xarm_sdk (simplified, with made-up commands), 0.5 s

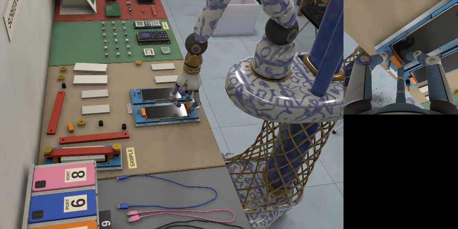R 389 47 50, 6 1 -100, 48 -88 2, 38, tips 0 -30 146, 19 11 144, -25 15 147. Base. Camera 687 1029 892, -19 -73 -66, -98 19 7
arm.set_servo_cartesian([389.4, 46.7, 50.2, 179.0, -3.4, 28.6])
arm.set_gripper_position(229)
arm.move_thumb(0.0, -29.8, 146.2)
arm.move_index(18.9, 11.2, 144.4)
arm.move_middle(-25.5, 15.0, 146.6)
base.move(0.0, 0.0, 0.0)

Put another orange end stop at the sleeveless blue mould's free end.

arm.set_servo_cartesian([386.7, 45.1, 40.6, 177.1, -4.5, 29.8])
arm.set_gripper_position(140)
arm.move_thumb(0.0, -26.5, 145.4)
arm.move_index(19.4, 10.9, 144.3)
arm.move_middle(-21.6, 9.7, 145.1)
base.move(-0.2, 0.0, 0.0)
